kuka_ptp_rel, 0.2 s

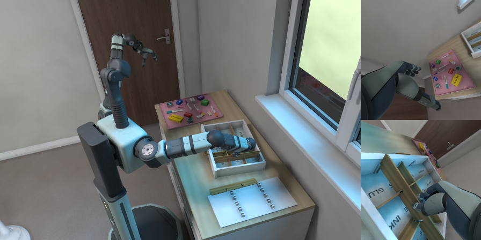R joints 113 40 14 71 -17 -45 -87, 563 -305 825, 3 6 -100, 37 93 6, 0, tips 13 31 104, 18 44 106, 3 43 104, -11 39 102. L joints 163 -10 -62 78 -77 -38 26, 464 327 1251, 0 0 -100, -100 0 0, 81, tips 13 10 103, 18 -89 104, 3 -89 105, -11 -90 102. Torso joints 670. Base. Camera -380 -1086 2025, 47 64 -60, 76 -64 -9

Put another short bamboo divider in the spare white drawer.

R: GRIP(0.0)
